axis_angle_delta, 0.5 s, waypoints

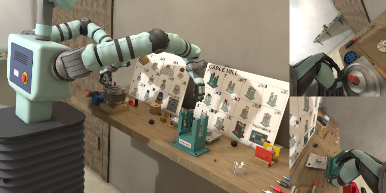R 544 -438 177, 0 0 -100, -46 -89 0, 42, tips 13 12 104, 17 66 105, 3 66 105. L 384 44 125, 0 0 -100, 24 -97 0, 1, tips 15 -28 90, 16 -47 92, 5 -38 53. Base. Camera -532 -1280 612, 64 70 -32, 75 -66 6

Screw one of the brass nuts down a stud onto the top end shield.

right position: 0.0 0.0 0.0; gripper: 4.1; thumb: 0.0 0.0 0.0; index: 0.0 0.0 0.0; middle: 0.0 0.1 0.0
left position: 0.3 0.2 0.0; rotation: -0.01 0.00 -1.00 65.9; gripper: 0.0; thumb: 0.0 -0.3 -0.1; index: 0.1 0.6 -0.3; middle: 0.0 0.0 0.0
base: 0.0 0.0 0.0
